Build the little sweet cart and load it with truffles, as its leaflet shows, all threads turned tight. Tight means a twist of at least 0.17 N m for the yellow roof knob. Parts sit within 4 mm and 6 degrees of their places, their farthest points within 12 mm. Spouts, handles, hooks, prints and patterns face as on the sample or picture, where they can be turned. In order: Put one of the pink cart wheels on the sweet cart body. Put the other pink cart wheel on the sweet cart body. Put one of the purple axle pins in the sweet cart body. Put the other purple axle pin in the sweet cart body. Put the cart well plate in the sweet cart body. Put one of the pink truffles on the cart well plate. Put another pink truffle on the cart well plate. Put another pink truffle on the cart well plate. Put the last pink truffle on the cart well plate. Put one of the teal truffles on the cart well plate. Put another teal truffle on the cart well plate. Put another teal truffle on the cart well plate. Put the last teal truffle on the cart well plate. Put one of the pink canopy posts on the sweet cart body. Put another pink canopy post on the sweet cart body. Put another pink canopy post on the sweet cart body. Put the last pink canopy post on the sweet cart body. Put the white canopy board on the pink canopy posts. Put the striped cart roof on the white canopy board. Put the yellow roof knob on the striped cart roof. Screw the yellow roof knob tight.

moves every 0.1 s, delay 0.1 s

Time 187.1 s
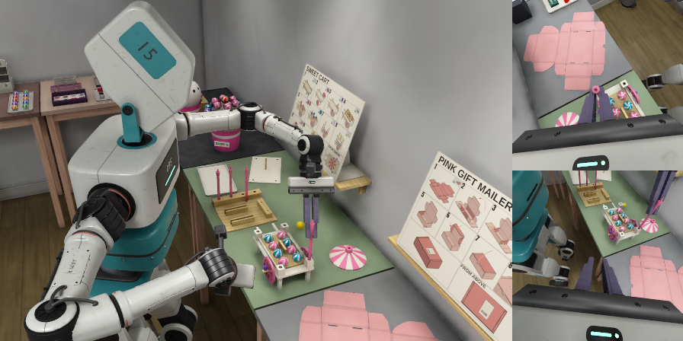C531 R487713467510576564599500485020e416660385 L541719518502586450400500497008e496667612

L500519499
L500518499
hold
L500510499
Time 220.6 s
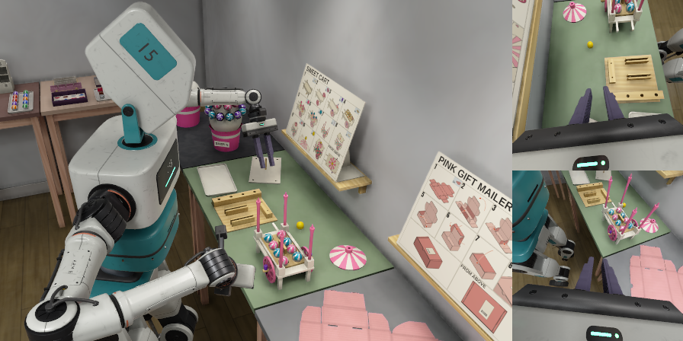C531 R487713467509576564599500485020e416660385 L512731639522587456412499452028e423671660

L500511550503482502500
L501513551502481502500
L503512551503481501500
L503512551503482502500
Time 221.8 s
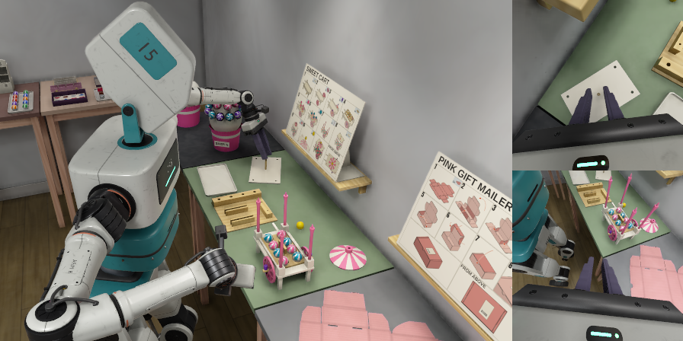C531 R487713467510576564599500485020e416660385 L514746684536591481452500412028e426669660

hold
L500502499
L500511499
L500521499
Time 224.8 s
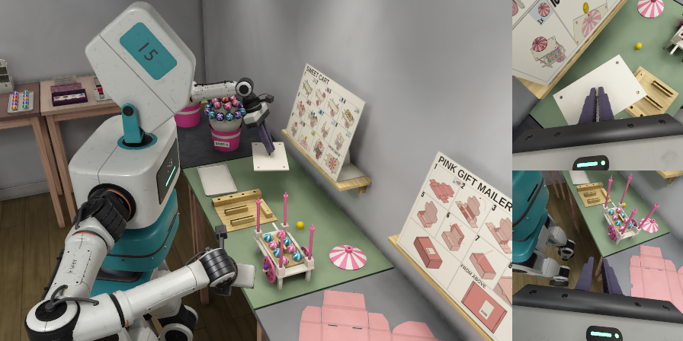C531 R487713467509576564599500485020e416660385 L516719645538591486464501407006e416670659

L504485450499496501500
L503485450499496500500
L503484450499496500500
L503483450499496500500
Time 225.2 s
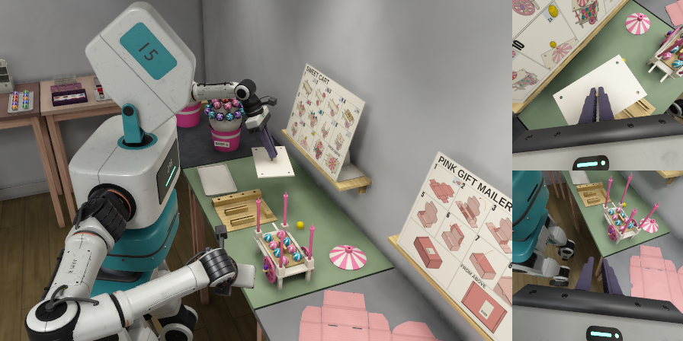C531 R487713467509576564599500485020e416660385 L518712623539591489471501404006e423668660

L504484451500496500500
L504485451500496500500
L503484450499496500500
L503484450499496500500e543481488
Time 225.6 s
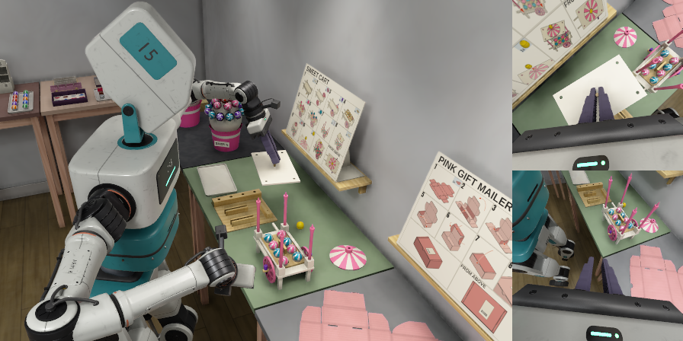C531 R487713467510576564599500485020e416660385 L519705601540591492477501403006e438662659

L504484450499496500500e545476483
L504484451499496500500e545476478
L503484450499497501500e544474473
L503484450499496500500
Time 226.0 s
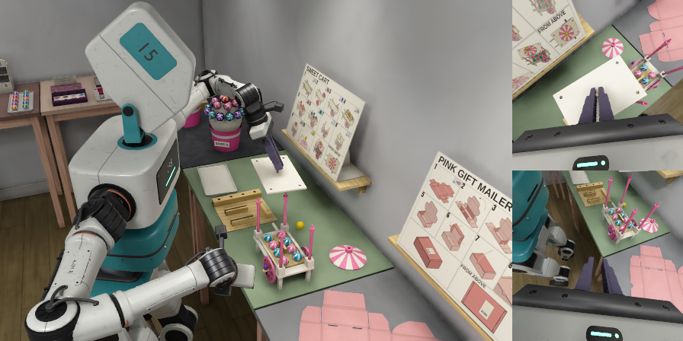C531 R487713467509576564599500485020e416660385 L521698579540591493483500401006e459653651

L503484451500496500500
L504484451500496500500
L504484450499496500500
L503484450499497499500
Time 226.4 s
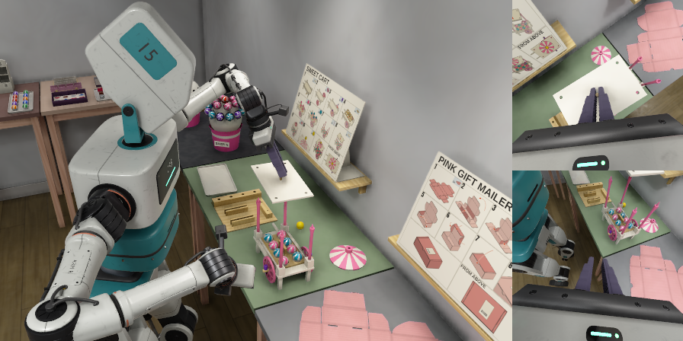C531 R487713467510576564599500485020e416660385 L522690557540592496490501401006e477641634

L503485452500497499500e522478454
L503488455499497500500e516480456
L502500470499498500500e511493472
L501512488e506503489
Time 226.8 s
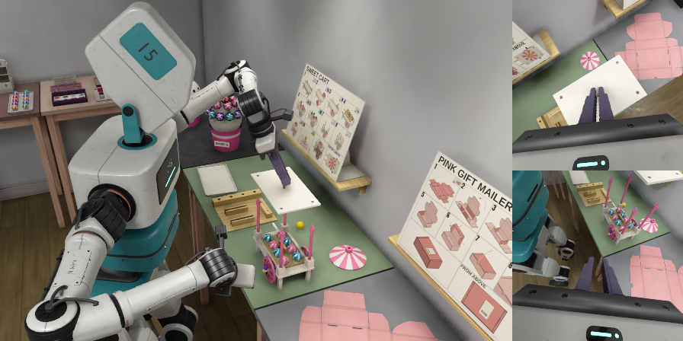C531 R487713466510576564599500485020e416660385 L523685536540592498495500400006e488632614

L500511498
hold
hold
hold
L501510501500499500500
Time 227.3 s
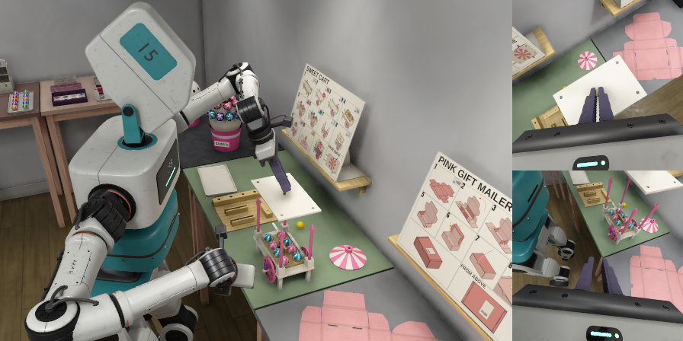C531 R487713467510576564599500485020e416660385 L523688535541591498495500400006e489633611

L501520501
L501525500
L501526500
L500520500
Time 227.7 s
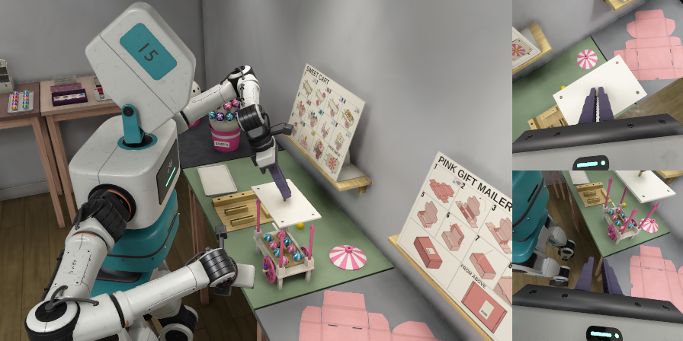C531 R487713467510576564599500485020e416660385 L524696535540591498496500400006e491636611

L499514501
L500510501
L500509500
L500511500500500500500
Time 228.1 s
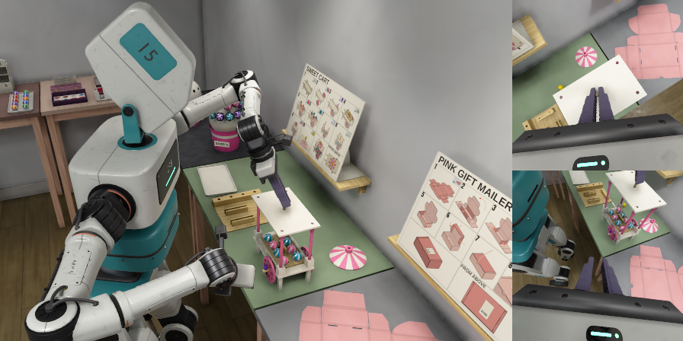C531 R487713467510576564599500485020e416660385 L524703535541591498496500400006e492639611

L501512500
L502508500
L501507501
hold
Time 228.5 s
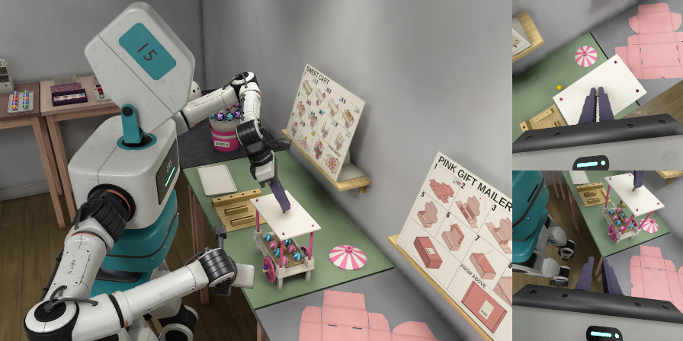C531 R486713467510576564599500485020e416660385 L524705535541591498496500400006e492641611

hold
L500504501
L500501501500500501515
hold
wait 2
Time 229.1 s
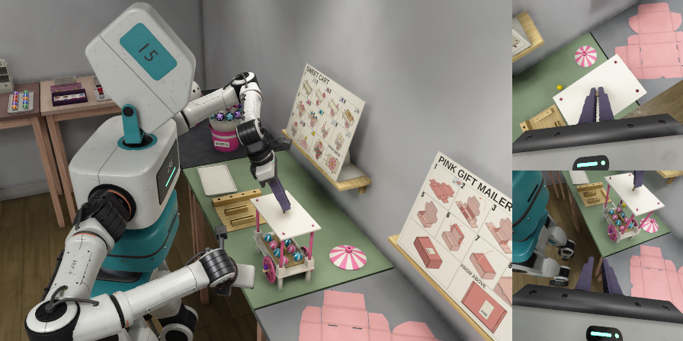C531 R487713467509576564599500485020e416660385 L524705535541591498496500400015e492641611

L501500500500500500540
L502503499500500500540
L503506499500500500540
L502505499500500500540
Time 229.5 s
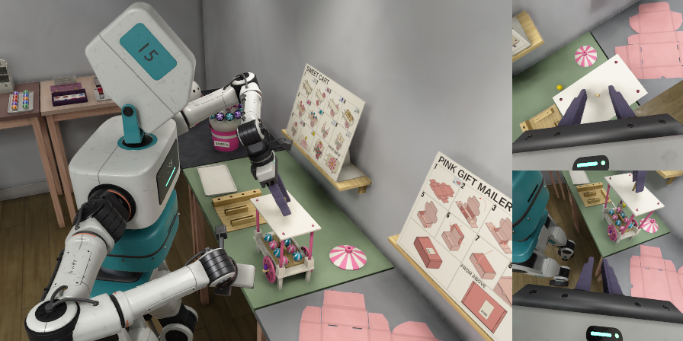C531 R487713467510576564599500485020e416660385 L524706535541591498496500400061e492641611

L500502500500500500540
L500500500500500500524e499496500
hold
L500504500
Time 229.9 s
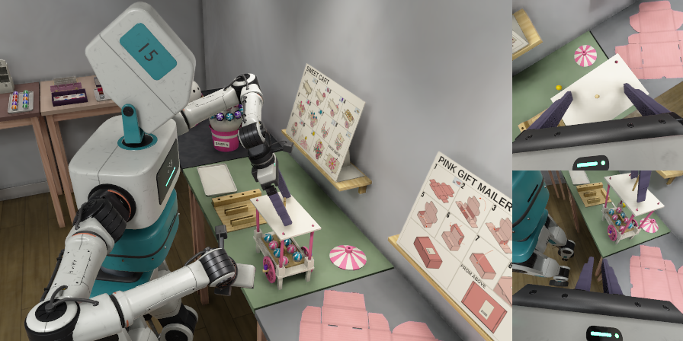C531 R487713467510576564599500485020e416660385 L525707535541591498496500400125e493641611

L500509500
L501511500
L501512500
L501513501500502500500
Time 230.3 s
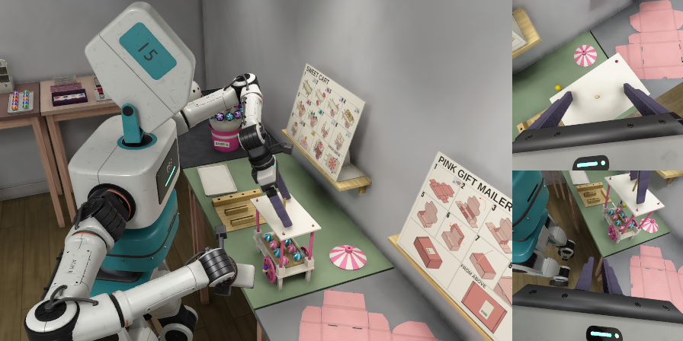C531 R486713467510576564599500485020e416660385 L525709535541591498496500400125e493642611

L501513501500504501500
L501513502500505502500
L501513502500506502500
L501513502500506502500
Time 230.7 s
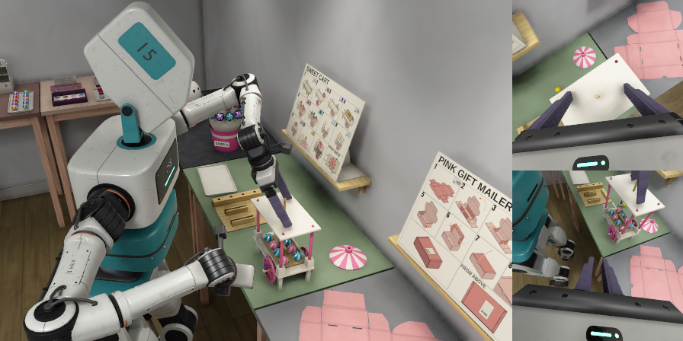C531 R486713466510576564599500485020e416660385 L525709535542591497493500400125e493642612

L501513503500506502500
hold
hold
hold
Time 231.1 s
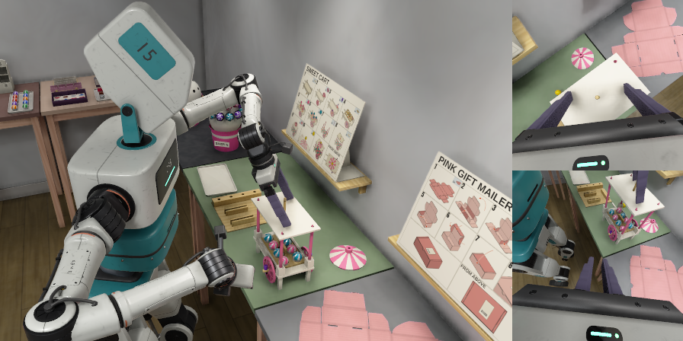C531 R486713466510576564599500485020e416660385 L525709535542591495488500401125e492643613

L500508502
L499503502
L499498502
L499494501
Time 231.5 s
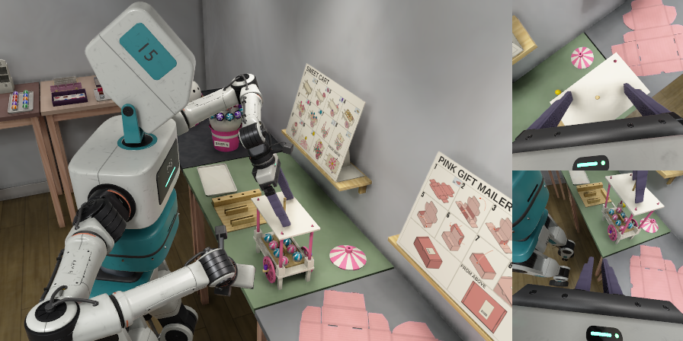C531 R487713467509576564599500485020e416660385 L525709535541591494487500401125e492643614

L500493500500501500500
hold
hold
hold
L500491500
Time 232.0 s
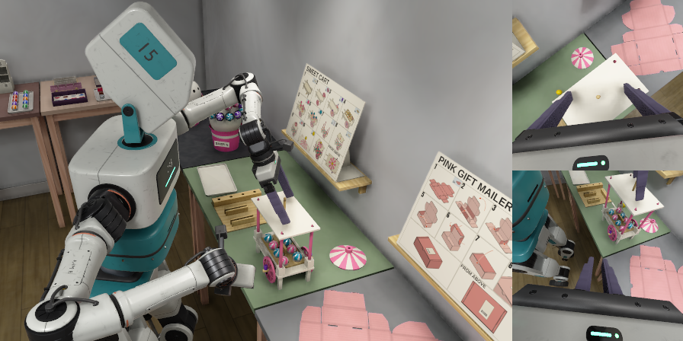C531 R487713467510576564599500485020e416660385 L525707535541591494486500401125e492642614

L500481500
L500473500e495486499
L503471500500500500460e495485498
L516484503500498502460e499495498
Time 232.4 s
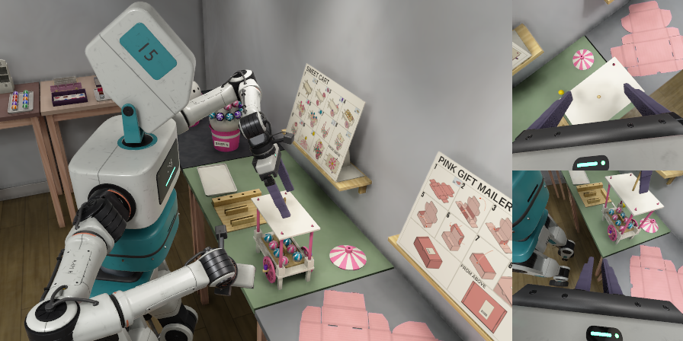C531 R487713467509576564599500485020e416660385 L525699535541591494486500401125e490639614

L530503506501497504460e504505496
L540518508501497504500
L544525508500496504500
L544527508500496503460
